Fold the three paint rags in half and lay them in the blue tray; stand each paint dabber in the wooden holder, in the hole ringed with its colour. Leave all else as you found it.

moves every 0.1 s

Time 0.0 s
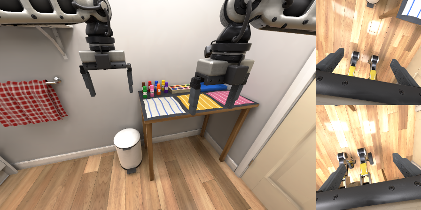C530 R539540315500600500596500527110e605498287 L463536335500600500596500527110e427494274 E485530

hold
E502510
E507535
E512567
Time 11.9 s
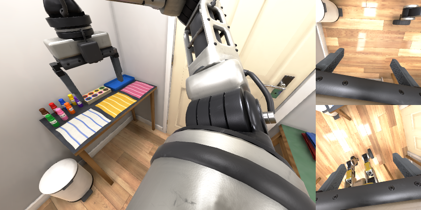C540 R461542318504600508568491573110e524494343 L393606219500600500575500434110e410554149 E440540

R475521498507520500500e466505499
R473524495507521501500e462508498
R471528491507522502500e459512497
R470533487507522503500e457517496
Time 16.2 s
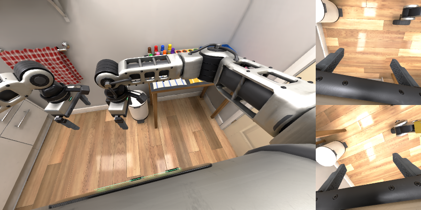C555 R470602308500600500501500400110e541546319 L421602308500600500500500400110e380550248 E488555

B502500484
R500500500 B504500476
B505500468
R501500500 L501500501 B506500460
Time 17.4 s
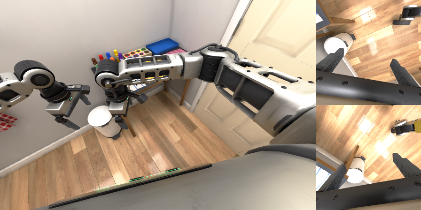C555 R470602308500600500500500400110e539546319 L421602308500600500500500400110e380550244 E488555

R501500500 B512499418
L500500501 B512499418
B511499417
B511499417
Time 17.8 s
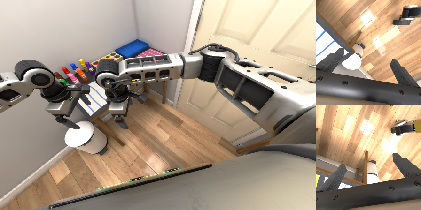C555 R470602308500600500500500400110e539546319 L421602308500600500500500400110e380550244 E488555

B511499418
B511499420
B511500423
B510500426
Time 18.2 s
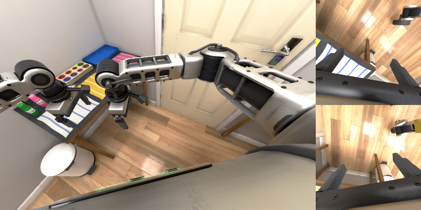C555 R470602308500600500500500400110e539546319 L421602308500600500500500400110e380550244 E488555

B509499430
B509499435
B508500441
B507500447
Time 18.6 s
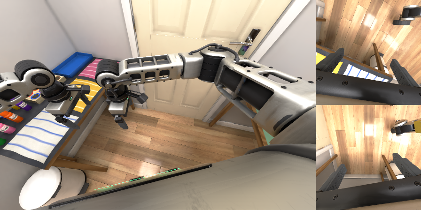C555 R470602308500600500500500400110e540546319 L421602308500600500500500400110e380550245 E488555

L499500499 B507500453
R500500499 B506499459
B505500467
L500500499 B503500475
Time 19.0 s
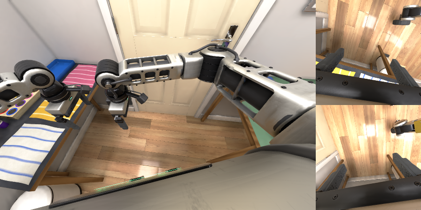C555 R470602308500600500500500400110e541546318 L421602308500600500500500400110e380550248 E488555

B502500482
R499500499500499500500 L499500499 B501500490
B503500497
R499500500 B511500500
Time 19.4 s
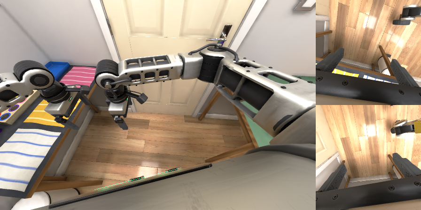C555 R470602308500600500501500400110e541546318 L421602308500600500500500400110e380550248 E488555

B524500501
B537500501
B548500500
B556500500
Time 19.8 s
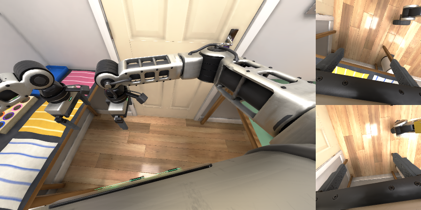C555 R469602308500600500501500400110e542546316 L421602308500600500500500400110e381550245 E488555

B561500500
B563500501
B562500501
B559500500
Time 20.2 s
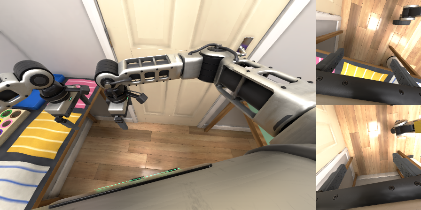C555 R470602308500600500501500400110e541546318 L421602308500600500500500400110e380550248 E488555

B552500500
B543500500
B532500500
B520500500
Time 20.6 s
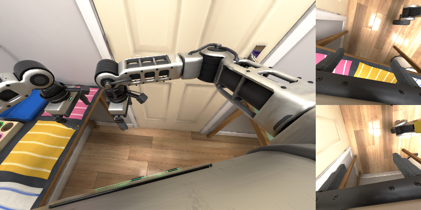C555 R470602308500600500501500400110e541546317 L421602307500600500500500400110e381550246 E488555

hold
hold
B500500500
B502500502
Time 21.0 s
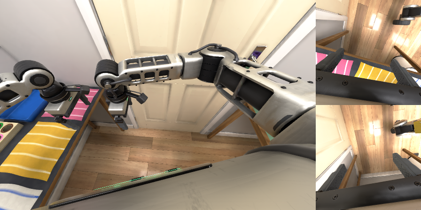C555 R469602308500600500501500400110e541546319 L421602308500600500500500400110e380550248 E488555

B504500507
B506500514
B508500521
B511500528
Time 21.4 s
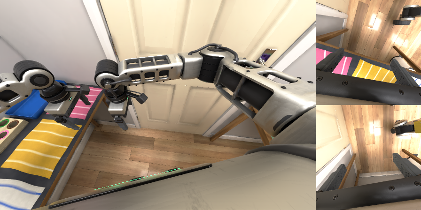C555 R469602308500600500501500400110e542546318 L421602308500600500500500400110e380550249 E488555

L499500500 B514501535
R499500500 B516501542
B518501548
B520501553
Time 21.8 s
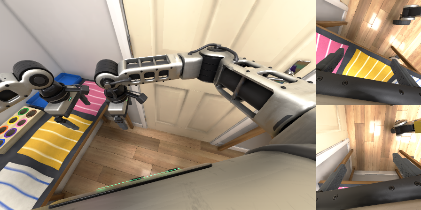C555 R469602308500600500501500400110e541546319 L421602308500600500500500400110e380550248 E488555

B522501558
B524501563
B525501568
L499500499 B527502572
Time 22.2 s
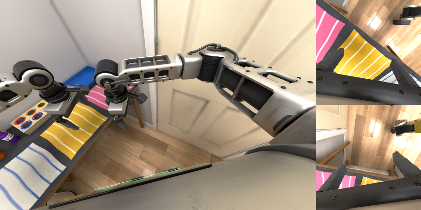C555 R469602308500600500501500400110e544546316 L421602307500600500500500400110e381549250 E488555

B528502576
B529502579
B530502581
B531503582
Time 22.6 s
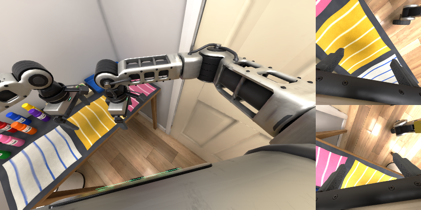C555 R469602308500600500501500400110e544546316 L420602307500600500500500400110e381549250 E488555

R499500500 B532503584
B532502585
B531502584
B531502583
